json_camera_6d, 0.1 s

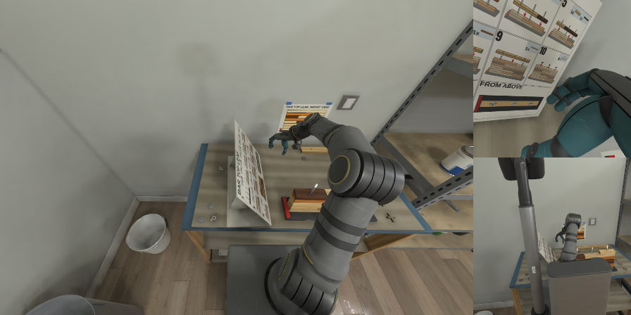R 190 -37 738, 0 68 73, -72 -51 47, 55, tips 13 5 105, 18 73 105, 4 73 105. Base. Head 0 47. Camera 713, 0 -68 -73
{"arm": {"position": [0.190, -0.037, 0.738], "rotation": [-0.696, 0.526, -0.490, -0.718, -0.509, 0.474], "gripper": 0.055, "thumb": [0.013, 0.005, 0.105], "index": [0.018, 0.073, 0.105], "middle": [0.004, 0.073, 0.105]}, "base": [0.000, 0.000, 0.000], "head": [0.000, 0.819]}

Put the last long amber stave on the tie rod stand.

{"arm": {"position": [0.193, -0.037, 0.738], "rotation": [-0.696, 0.524, -0.491, -0.718, -0.510, 0.473], "gripper": 0.055, "thumb": [0.013, 0.005, 0.105], "index": [0.018, 0.073, 0.105], "middle": [0.004, 0.073, 0.105]}, "base": [0.000, -0.028, -0.001], "head": [0.000, 0.819]}
